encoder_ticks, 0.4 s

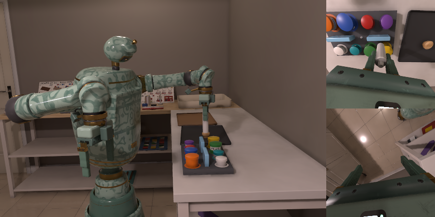R joints 98 98 -78 102 137 -126 48, 342 -563 192, 1 -1 -100, -1 100 -1, 110. L joints 102 27 -85 94 135 -121 113, 501 111 187, 0 2 -100, -9 100 2, 26. Torso joints 308. Base. Camera 797 -1186 490, -37 91 -19, 93 36 -4
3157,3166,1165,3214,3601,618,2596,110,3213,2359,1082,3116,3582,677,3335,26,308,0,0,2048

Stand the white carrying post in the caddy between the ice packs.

3158,3166,1166,3215,3603,617,2599,110,3237,2199,1029,2983,3559,757,3507,17,307,0,0,2048
